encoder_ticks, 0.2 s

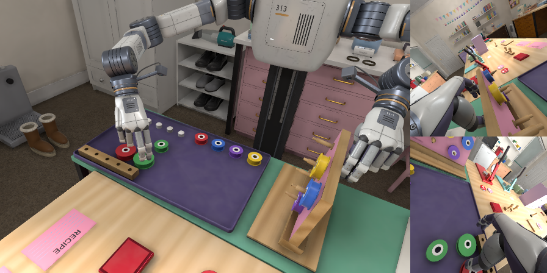R joints 63 48 -61 80 85 -60 -24, 641 -251 69, 0 0 -100, 68 74 0, 79, tips 15 0 125, 24 93 126, 6 94 125, -10 40 66, -21 39 60. L joints 110 63 -119 119 40 -43 81, 587 237 163, 28 -16 -95, -96 4 -29, 46, tips 15 -16 124, 24 -77 126, 7 -77 125, -10 -40 66, -21 -39 59. Torso joints 645. Base. Camera 1086 122 535, -73 -31 -60, -43 90 6
2762,2596,1354,2964,3017,1365,1779,79,15,0,125,24,93,126,6,94,125,-10,40,66,-21,39,60,3298,2770,689,3399,2501,1555,2970,46,15,-16,124,24,-77,126,7,-77,125,-10,-40,66,-21,-39,59,645,0,0,2048

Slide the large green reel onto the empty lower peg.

2762,2596,1354,2964,3017,1365,1780,79,15,0,125,24,93,126,6,94,125,-10,41,66,-21,39,60,3298,2769,689,3400,2501,1554,2970,46,15,-15,125,24,-78,126,7,-77,125,-10,-40,66,-21,-39,59,645,0,0,2048
